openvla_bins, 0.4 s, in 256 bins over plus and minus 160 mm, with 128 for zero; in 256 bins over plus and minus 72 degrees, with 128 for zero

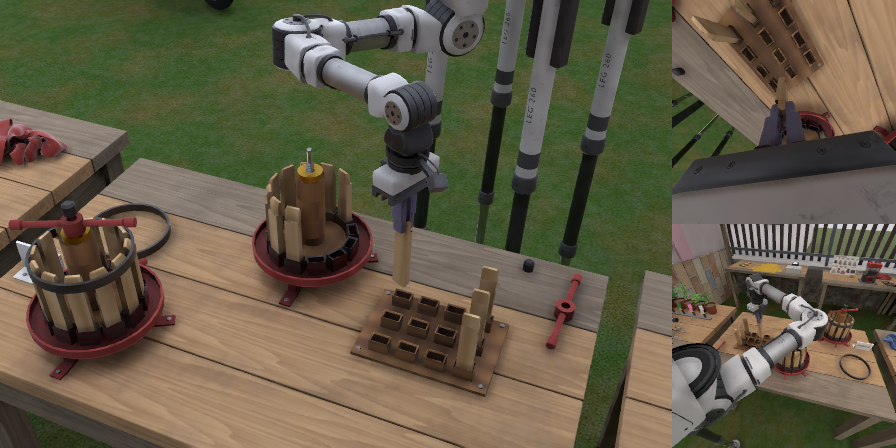R 115 -2 1258, 1 79 61, -74 42 -53, 8. Base. Camera 1016, -1 -78 -62

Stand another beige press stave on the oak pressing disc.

90 72 184 128 156 151 0 128 128 128
